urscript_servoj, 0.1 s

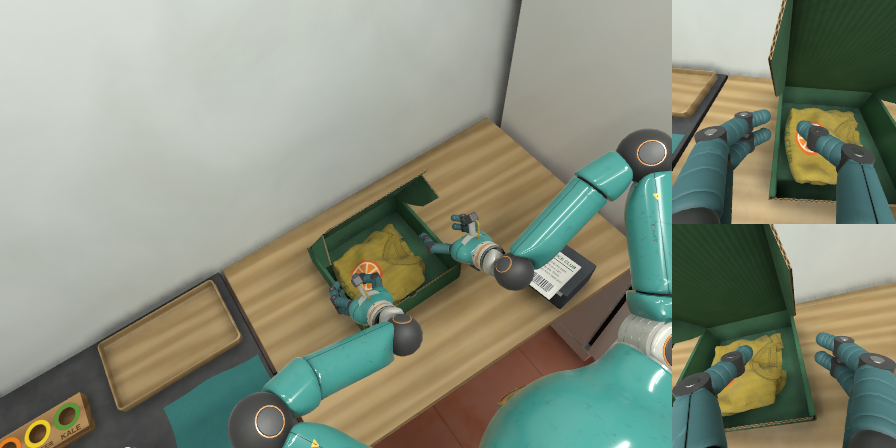R joints 152 65 -114 141 -137 79 39, 533 -117 174, 88 1 -48, -8 -98 -16, 69, tips 0 -44 145, 12 43 147, -12 43 147. L joints 152 68 -112 138 -132 76 24, 542 127 180, 85 1 -52, 1 -100 1, 28, tips 0 23 145, 12 -23 147, -12 -22 147. Torso joints 365. Base. Camera 53 297 1189, 52 -19 -83, -53 -83 -15
servoj([2.6553, 1.1339, -1.9838, 2.4535, -2.3885, 1.3724, 0.6833]) # right
rq_move(115) # right
set_thumb([0.000, -0.044, 0.145]) # right
set_index([0.012, 0.043, 0.147]) # right
set_middle([-0.012, 0.043, 0.147]) # right
servoj([2.6533, 1.1855, -1.9507, 2.4063, -2.3051, 1.3257, 0.4112]) # left
rq_move(198) # left
set_thumb([0.000, 0.023, 0.145]) # left
set_index([0.012, -0.023, 0.147]) # left
set_middle([-0.012, -0.022, 0.147]) # left
set_torso([0.365])
set_base([0.000, 0.000, 0.0000])

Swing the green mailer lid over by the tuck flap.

servoj([2.6873, 1.1517, -1.9531, 2.4245, -2.2701, 1.3275, 0.6467]) # right
set_index([0.012, 0.042, 0.146]) # right
servoj([2.6733, 1.2277, -1.8972, 2.3563, -2.1542, 1.2798, 0.2560]) # left
set_thumb([0.000, 0.023, 0.146]) # left
set_index([0.012, -0.022, 0.147]) # left
set_torso([0.364])
